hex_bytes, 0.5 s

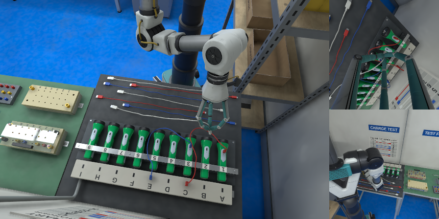R 163 648 230, 5 92 -40, -13 -39 -91, 1, tips 0 -6 199, 7 3 199, -6 4 200. Base. Camera 1594, 0 91 42, 100 0 0

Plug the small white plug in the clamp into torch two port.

7FB9689AAA0671043AFFF800800800800800800800800800800800800
